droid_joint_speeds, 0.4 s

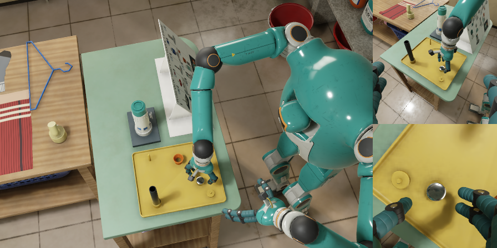R joints 107 32 -113 84 -74 52 -56, 494 -45 62, 5 2 -100, 54 -84 1, 59, tips 0 -39 146, 12 38 147, -12 35 147. L joints 52 64 -3 107 -72 82 -115, 464 190 383, 26 -77 -59, -95 -30 -4, 126, tips 0 75 145, 12 -74 147, -12 -74 147. Torso joints 478. Base. Camera 775 521 1660, -18 -44 -88, -90 44 -3

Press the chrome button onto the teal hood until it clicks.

[-0.13, -0.10, -0.03, -0.14, -0.06, -0.07, -0.01, 0.58, 0.000, 0.009, 0.000, 0.000, -0.009, 0.000, 0.000, -0.007, -0.001, 0.00, 0.00, 0.00, 0.00, 0.00, 0.00, 0.00, 0.00, 0.000, 0.000, 0.000, 0.000, 0.000, 0.000, 0.000, 0.000, 0.000, 0.000, 0.000, 0.000, 0.000]
